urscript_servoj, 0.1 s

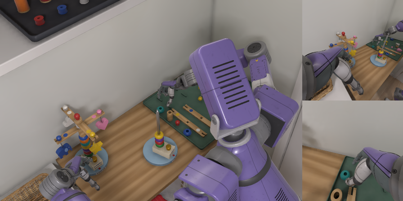R joints 120 62 -122 104 49 -30 91, 562 -246 67, 10 40 -91, 97 -25 0, 34, tips 15 13 125, 15 81 126, 6 44 74, -10 40 66. L joints 104 86 -68 98 127 -73 -9, 423 323 267, -25 -43 -87, -87 50 0, 96, tips 15 12 123, 21 -106 124, 4 -106 125, -13 -107 122. Torso joints 455. Base. Camera -219 680 1344, 47 -50 -72, -77 -63 -6
servoj([2.0894, 1.0898, -2.1207, 1.8070, 0.8533, -0.5268, 1.5913]) # right
rq_move(163) # right
set_thumb([0.015, 0.013, 0.125]) # right
set_index([0.015, 0.081, 0.126]) # right
set_middle([0.006, 0.044, 0.074]) # right
set_ring([-0.010, 0.040, 0.066]) # right
servoj([1.8144, 1.5008, -1.1874, 1.7164, 2.2200, -1.2785, -0.1538]) # left
rq_move(0) # left
set_thumb([0.015, 0.012, 0.123]) # left
set_index([0.021, -0.106, 0.124]) # left
set_middle([0.004, -0.106, 0.125]) # left
set_ring([-0.013, -0.107, 0.122]) # left
set_torso([0.455])
set_base([0.000, 0.000, 0.0000])

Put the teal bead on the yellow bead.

servoj([2.0467, 1.0633, -2.0994, 1.7934, 0.8052, -0.5294, 1.6391]) # right
set_middle([0.006, 0.044, 0.073]) # right
servoj([1.8141, 1.4995, -1.1876, 1.7143, 2.2198, -1.2790, -0.1546]) # left
